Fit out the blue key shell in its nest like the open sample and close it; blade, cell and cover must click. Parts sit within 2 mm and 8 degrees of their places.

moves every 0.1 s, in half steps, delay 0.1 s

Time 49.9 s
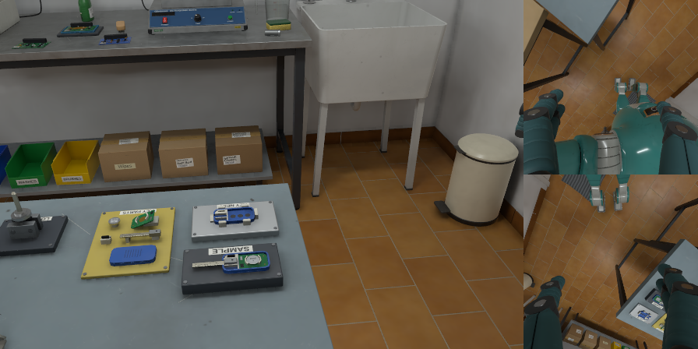C532 R586558368500600500425499434126t500425646i512574647m488574647e653524391 L567555303500600499575500567126t500575645i512426647m488426647e534533248

hold
B502499503
B506496510
B512491520
B518487530
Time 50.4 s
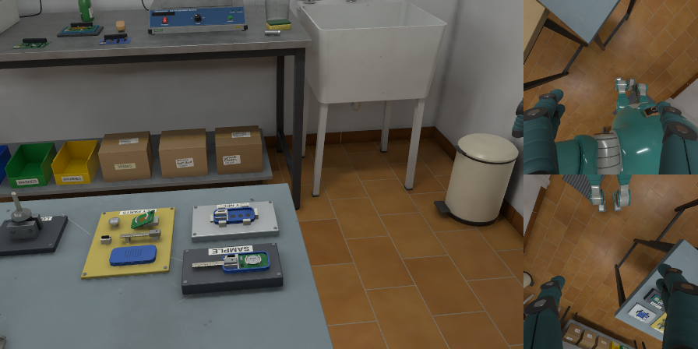C532 R584558368500600500426500432126t500425646i512574647m488574647e651524392 L566555303500600499573500568126t500575645i512426647m488426647e534533247

B524483540
B529480549
B533477556
B538474563
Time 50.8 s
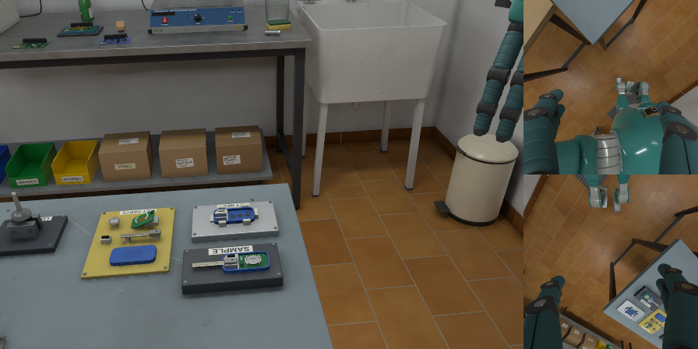C532 R572558372500600500436500423126t500425646i512574647m488574647e637524403 L563555305500600499564500577126t500575645i512426647m488426647e537533245

B541473568
B544471573
B546470577
B547469579
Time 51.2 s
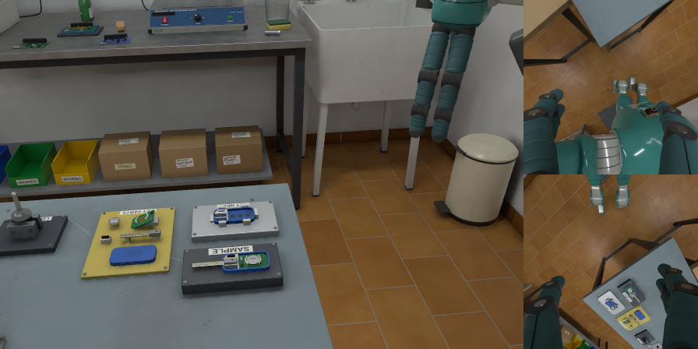C532 R548558373500600500457500410126t500425646i512574647m488574647e600524420 L556555306501600500543500590126t500575645i512426647m488426647e546533242

B548469579
B547470577
B546470576
B544472572
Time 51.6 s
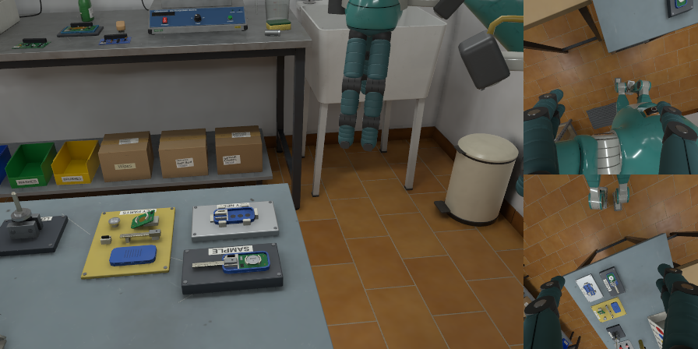C532 R525558369500600500479500402126t500425646i512574647m488574647e564524427 L548555305501600500520500598126t500575645i512426647m488426647e555533241

B540473567
B537475562
B532478555
B528481547
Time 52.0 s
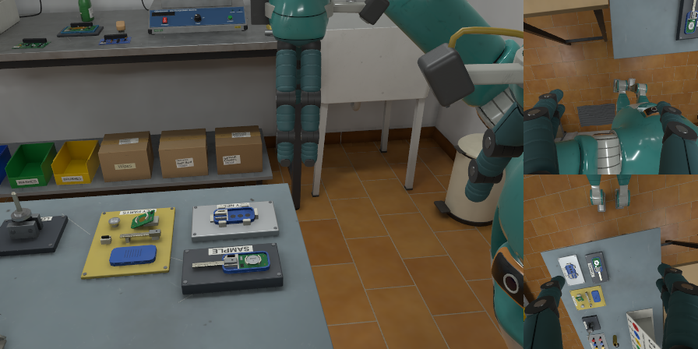C532 R509558362500600499497499400126t500425646i512574647m488574647e541524426 L543555304501600500503500600126t500575645i512426647m488426647e560533241

B523484538
B517488529
B511492519
B505496509
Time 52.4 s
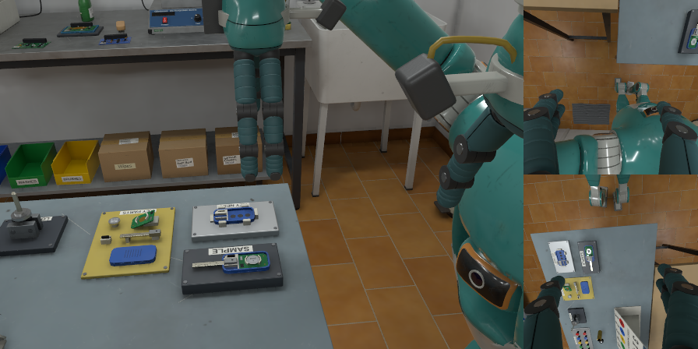C532 R499558357500600500508499400126t500425646i512574647m488574647e523524424 L539555302501600500492500600126t500575645i512426647m488426647e564533242

hold
hold
hold
hold
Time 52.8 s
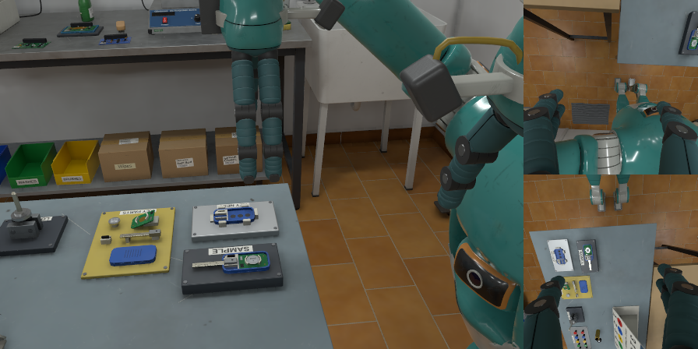C532 R499558356500600500508500400126t500425646i512574647m488574647e521524423 L540555302501600500491500600126t500575645i512426647m488426647e565533242

hold
hold
hold
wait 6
R498502502500502500500t500501500i500499500m500499500
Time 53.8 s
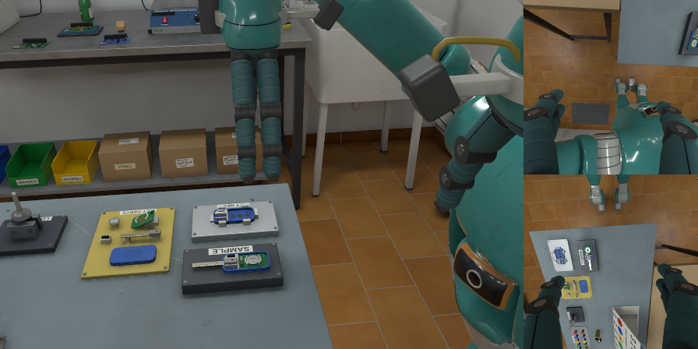C532 R499558356500600499508499400126t500425646i512574647m488574647e520524423 L540555302501600500491500600126t500575645i512426647m488426647e565533242

R494506503500504500500t500510500i500490500m500490500
R487514508500508500500t500512500i500488500m500488500
R482518512500512500500t500511500i500489500m500489500
R476524515500514500500t500508499i500490499m500490499
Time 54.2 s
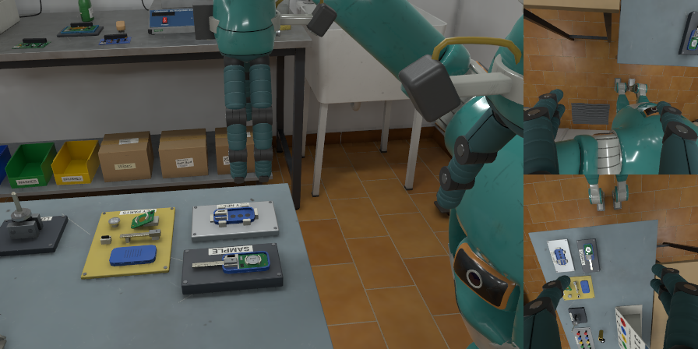C532 R497560357500600500504500400111t500435646i512563647m488563647e520525424 L540555302501600500491500600126t500575645i512426647m488426647e565533242

R471528518500518500500t500507500i500489500m500489500
R467532520500522500500t500506500i500489500m500489500
R462536523500524500500t500506500i500488500m500488500
R458542526500526500500t500507500i500489497m500489497
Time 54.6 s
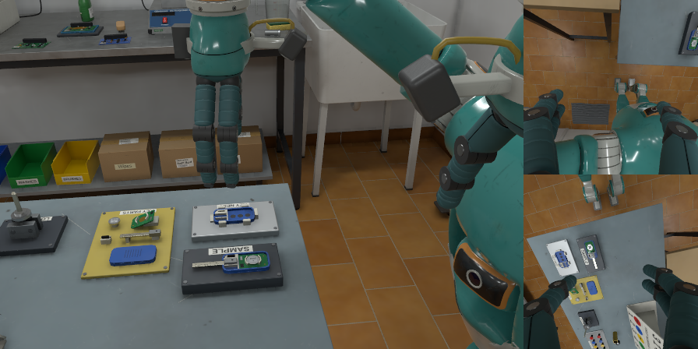C532 R489568362500600500487500401089t500444646i512550647m488550647e517529428 L540555302501600500491500600126t500575645i512426647m488426647e565533242

R456544528500528500500t500507500i500489493m500489493e491516519
R453546530500530500500t500508500i500488487m500488487e492516517
R451548530500530500500t500509497i500488486m500488486e490520517
R447552531500532500500t500509494i500489490m500489490
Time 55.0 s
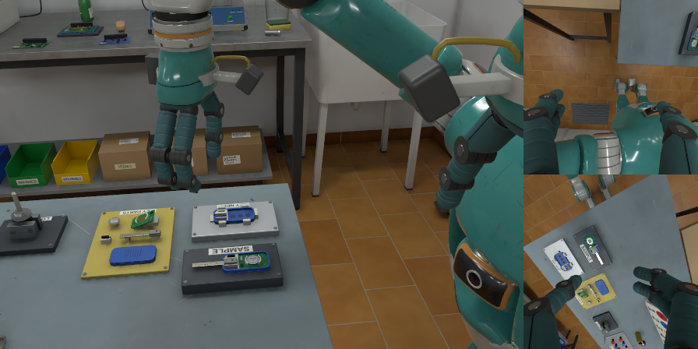C532 R481577368501600500468500405068t500451646i512536638m488536638e516532432 L540555302501600500491500600126t500575645i512426647m488426647e565533242

R445552533500534500500t500509491i500490495m500490495
R445554533500534502500t500510488i500490499m500490499
R445554533500534502500t500511489i500488500m500488500
R445554535502536500500t500510492i500489500m500489500
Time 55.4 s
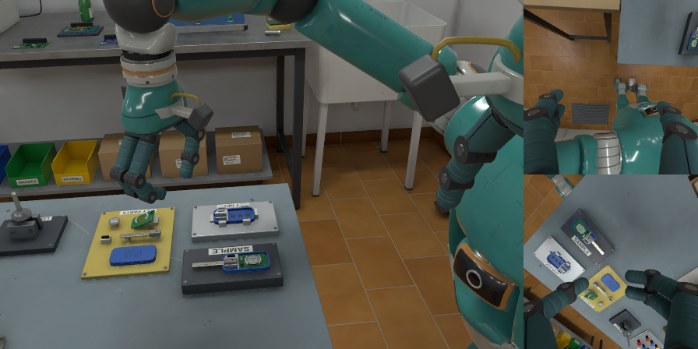C532 R467590376500600500442500419039t500466633i512522631m488522631e512540435 L540555302501600500491500600126t500575645i512426647m488426647e565533242

R445554535500534500500t500507497i500495500m500495500e488522502
R447554533500534500500t500506499i500496500m500496500
R447552531500534502500t500505500
R449552531500532502500t500508500
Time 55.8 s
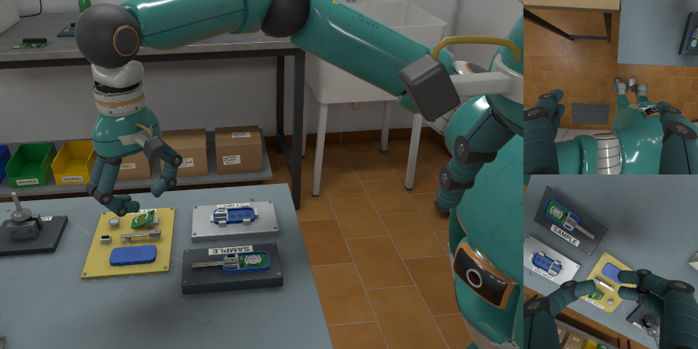C532 R456601383501600500424501435026t500473630i512516631m488516631e509544435 L540555302501600500491500600126t500575645i512426647m488426647e565533242

R451548530500530500500
R454544528500528500500t500506500
R456542526500528502500t500505500
R460540525500526502500t500500499
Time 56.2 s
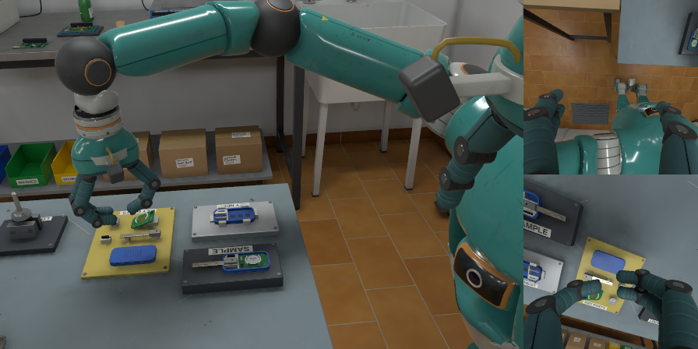C532 R446611390501600500411500454017t500480630i512515631m488515631e506551434 L540555302501600500491500600126t500575645i512426647m488426647e565533242

R465536521500522502500t500502499i500497499m500497499
R469530518500520502500t500502500i500499500m500499500
R473526516500518502500t500503499i500498499m500498499
R478524513500514502500t500502500i500501500m500501500
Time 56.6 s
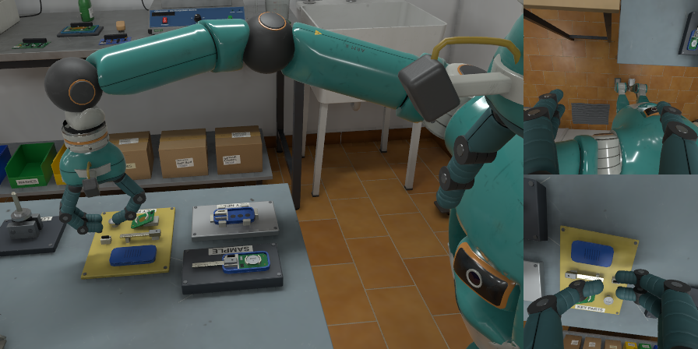C532 R438619394499600499405499470013t500483629i512513631m488513631e504557432 L540555302501600500491500600126t500575645i512426647m488426647e565533242

R482520510500510502500
R489514507
R495508503500502500500
hold
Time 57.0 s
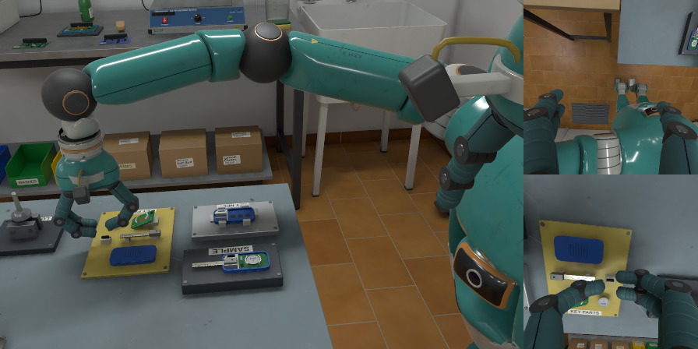C532 R435623396499600499403499476013t500484629i512514631m488514631e502561430 L540555302501600500491500600126t500575645i512426647m488426647e565533242

R500502500
hold
R500500500
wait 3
R500502502500500502500
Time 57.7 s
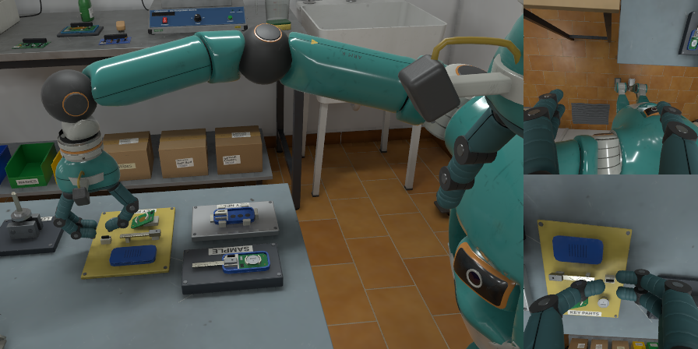C532 R435623396499600499403499476013t500484629i512514631m488514631e502561430 L540555302501600500491500600126t500575645i512426647m488426647e565533242

R502506502
R501510504e502494502
R502514502500502502500e499496504
R500514500
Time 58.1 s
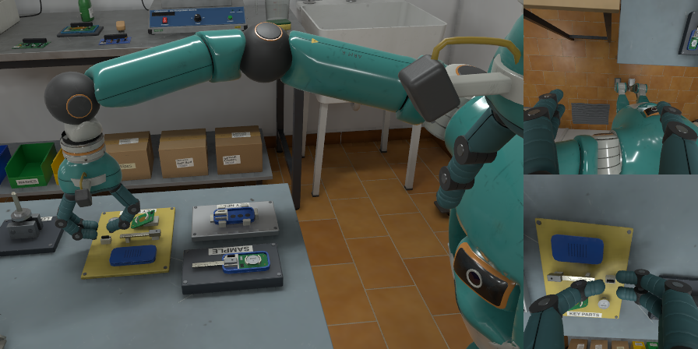C532 R435624397498600499403497476013t500484629i512514631m488514631e503561432 L540555302501600500491500600126t500575645i512426647m488426647e564533242

R500514502500500500500
R500512500
R500508498
hold
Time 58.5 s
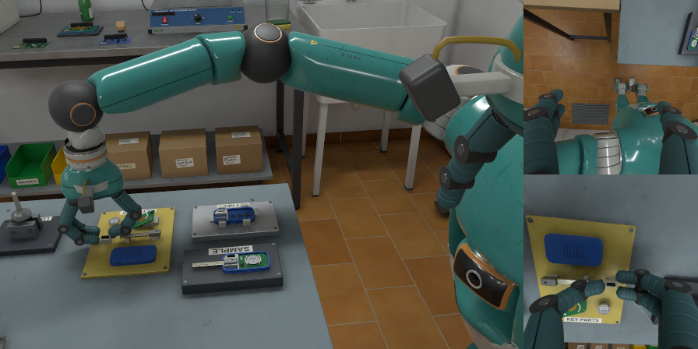C532 R435627397497600499403497476013t500484629i512514631m488514631e503562432 L540555302501600500491500600126t500575645i512426647m488426647e565533242

hold
R500500500
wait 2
Rt500505500i500495500m500495500
hold
Ri500495500m500495500
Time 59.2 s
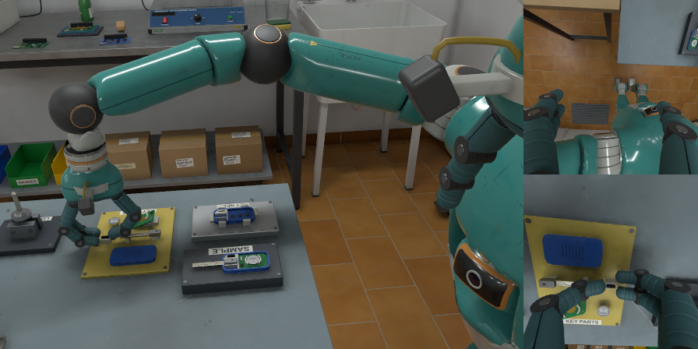C532 R435627397497600499403497476009t500486629i512513631m488513631e503562432 L540555302501600500491500600126t500575645i512426647m488426647e564533242

Rt500504500i500495500m500495500
Rt500499500i500495500m500500499
Ri500495500
Rt500501498i500500499m500497498
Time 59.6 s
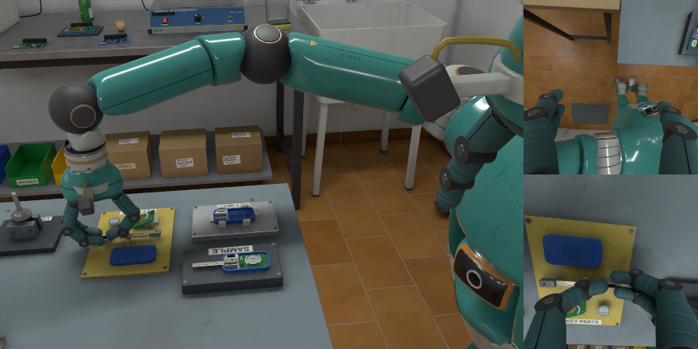C532 R435627397497600499403497476004t500488630i512507631m488511632e503562432 L540555302501600500491500600126t500575645i512426647m488426647e564533242

Rt500503499i500500499m500496499
Rt500503499m500496499
Rt500503501i500498501m500498501
Rt500504501m500496501
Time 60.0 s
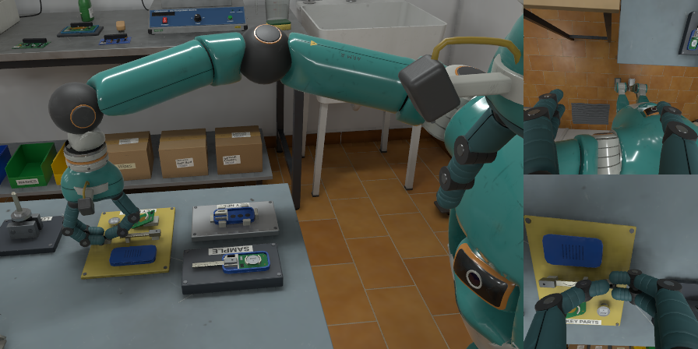C532 R435627397497600499403497476000t500490629i512506630m488508630e503562432 L540555302501600500491500600126t500575645i512426647m488426647e564533242

Rt500504501
Rt500500499i500499499m500499499
Rt500498499i500501499m500501499
Rt500495500i500504500m500505500
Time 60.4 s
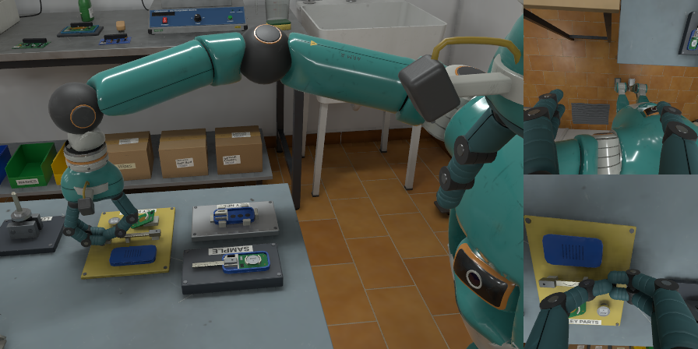C532 R435627397497600499403497476000t500493629i512504631m488505631e503562432 L540555302501600500491500600126t500575645i512426647m488426647e564533242

Rt500493500i500509500m500508500
Rt500494501i500509501m500508501
Ri500507500m500506500
Rt500498500
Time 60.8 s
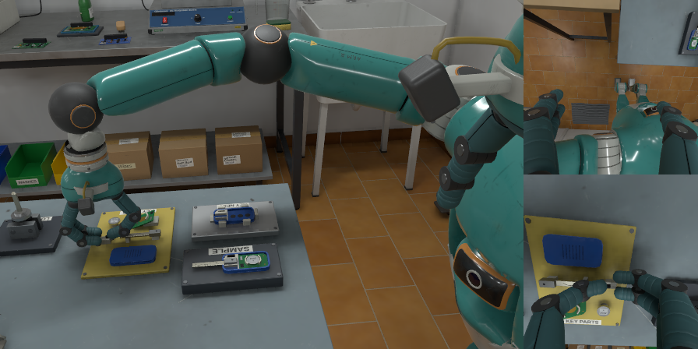C532 R435627397497600499403497476009t500486629i512512631m488512631e503562432 L540555302501600500491500600126t500575645i512426647m488426647e564533242

hold
hold
hold
hold
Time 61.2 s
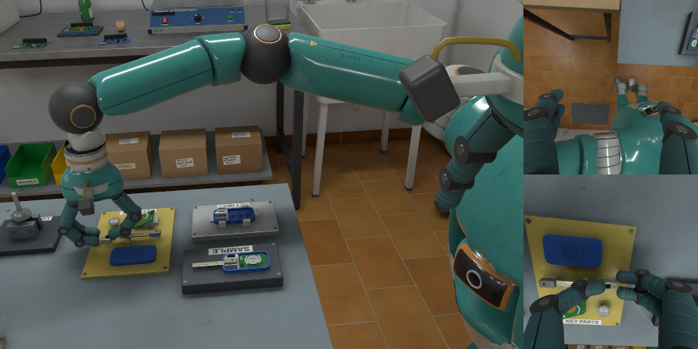C532 R435627397497600499403497476012t500485629i512515631m488515631e503562432 L540555302501600500491500600126t500575645i512426647m488426647e564533242

hold
R500498502
R500496502
R502496500
R504498501
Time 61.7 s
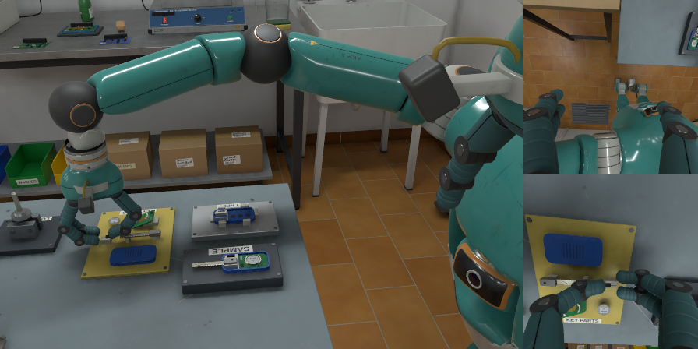C532 R435627397497600499403497476013t500485629i512515631m488515631e503562432 L540555302501600500491500600126t500575645i512426647m488426647e564533242

R506500501
hold
R504502501
R502504500
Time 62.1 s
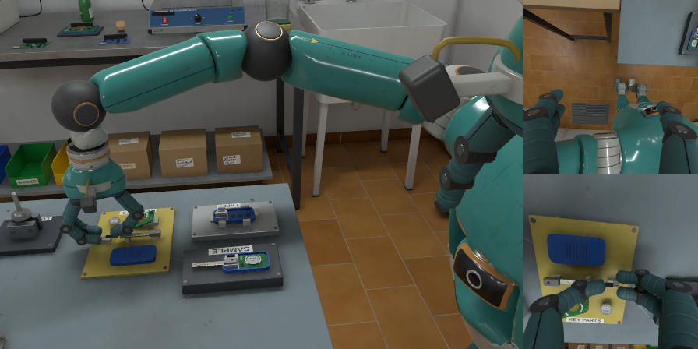C532 R436627397497600499403497477013t500485629i512515631m488515631e503561433 L540555302501600500491500600126t500575645i512426647m488426647e564533242

R500504500
R500504500
hold
R498502500
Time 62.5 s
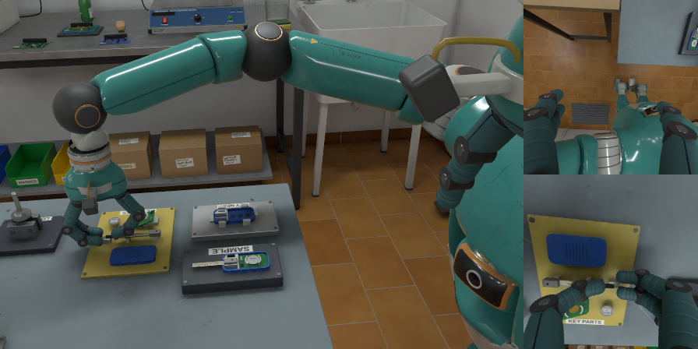C532 R436628397497600499403497476013t500485629i512515631m488515631e503561433 L540555302501600500491500600126t500575645i512426647m488426647e564533242

hold
R498502500
R498500500
R498500500t500499501
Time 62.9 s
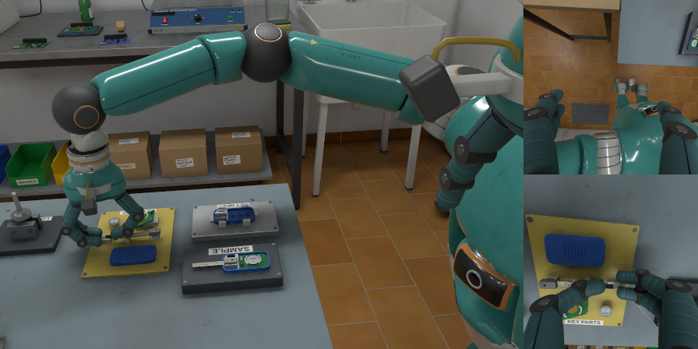C532 R436628397497600499403497476013t500485629i512515631m488515631e503562433 L540555302501600500491500600126t500575645i512426647m488426647e564533242

R498500500
R498502500
hold
hold
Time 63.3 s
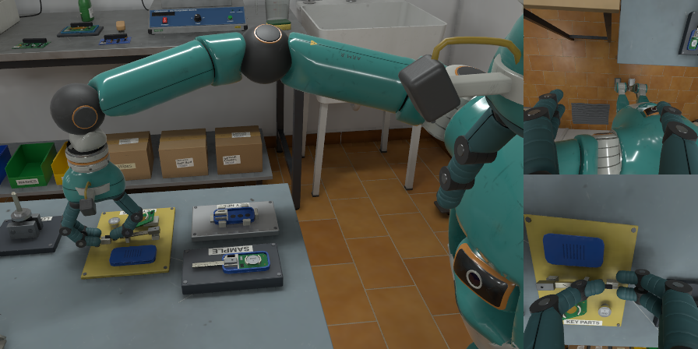C532 R436628397497600499403497476013t500484630i512515631m488515631e503562432 L540555302501600500491500600126t500575645i512426647m488426647e564533242

hold
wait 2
R498498500500498500500
hold
R498500500
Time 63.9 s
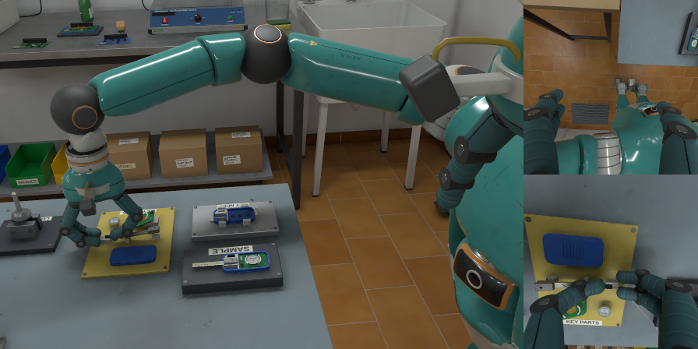C532 R435628397497600499403497476013t500484630i512515631m488515631e503562432 L540555302501600500491500600126t500575645i512426647m488426647e564533242

Rt500501500
R498500500
Rt500501499
hold
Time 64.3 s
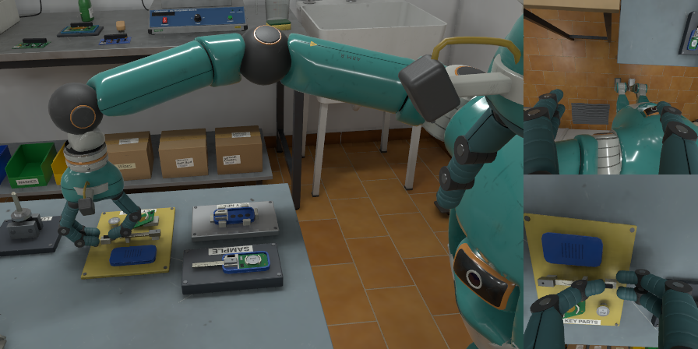C532 R435628397497600499403497476013t500485630i512515631m488515631e502562432 L540555302501600500491500600126t500575645i512426647m488426647e564533242

hold
Rt500499500
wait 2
Rt500505500i500495500m500495500
hold
Ri500495500m500495500
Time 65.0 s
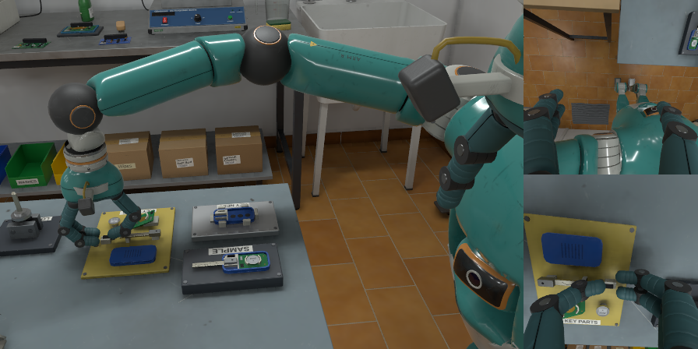C532 R435628397497600499403497476007t500487629i512512631m488512631e502562432 L540555302501600500491500600126t500575645i512426647m488426647e564533242

Rt500504500i500495500m500495500
Rt500498500i500495500m500501500
Ri500495500
Rt500500499i500499499m500499499
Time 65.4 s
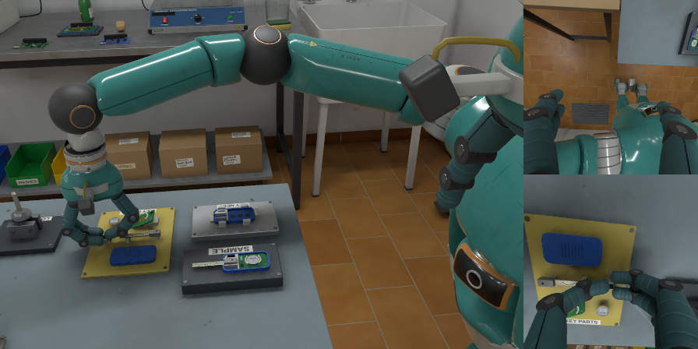C532 R435628397497600499403497476002t500489629i512507631m488509631e502562432 L540555302501600500491500600126t500575645i512426647m488426647e564533242

Rt500503499i500500499m500496499
hold
hold
Rt500504501i500498501m500497501
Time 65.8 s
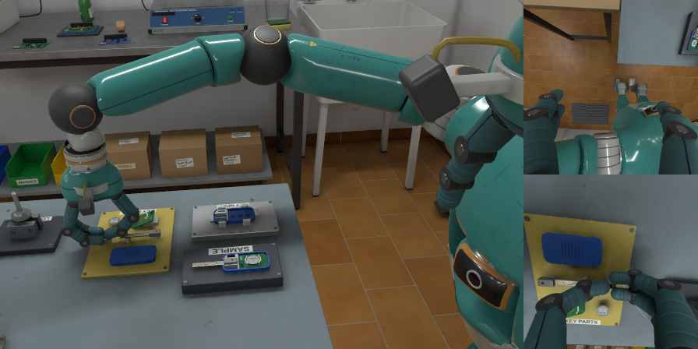C532 R435628397497600499403497476000t500491628i512506630m488507630e502562432 L540555302501600500491500600126t500575645i512426647m488426647e564533242

hold
Rt500501501i500500501m500500501
Rt500501499i500498499m500498499
Rt500501499i500497499m500498499
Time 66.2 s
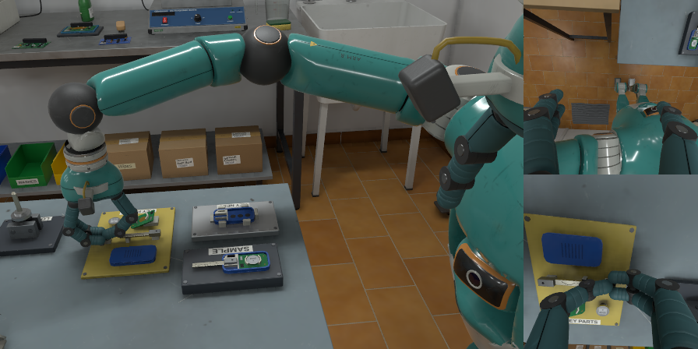C532 R435628397497600499403497476000t500493629i512505631m488505630e502562432 L540555302501600500491500600126t500575645i512426647m488426647e564533242

R500500500
R500498500i500498499
R500496500
R500494500
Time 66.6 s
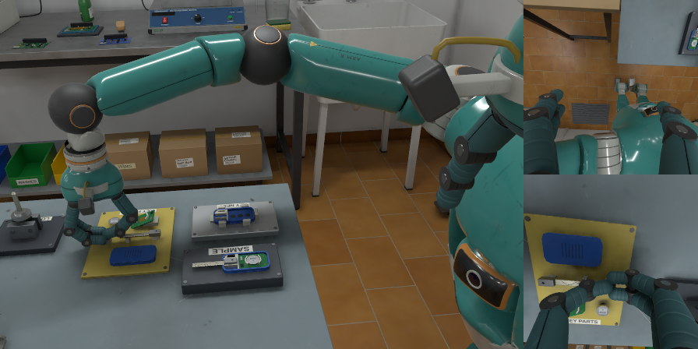C532 R435627397497600499403497476000t500494629i512503630m488504630e502562432 L540555302501600500491500600126t500575645i512426647m488426647e564533242

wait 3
Rt500500499i500501500m500501500
Rt500495500i500506500m500505500
Rt500491501i500511501m500511501
Rt500490501i500511501m500511501
